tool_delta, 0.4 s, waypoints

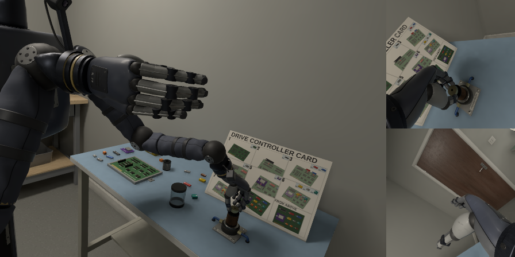R -12 35 378, 91 -2 42, 42 2 -91, 96, tips 15 -12 123, 21 106 124, 4 106 125, -13 107 122, -28 104 102. L 210 471 699, 0 100 0, -97 0 -25, 21, tips 15 -28 124, 22 -64 126, 4 -63 125, -12 -59 121, -28 -60 109. Camera 567, 4 29 96, 99 -14 0

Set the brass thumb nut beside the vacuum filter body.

R500501500 L501499493500500467485t502487497i499510497m500503499r500501500l500500500
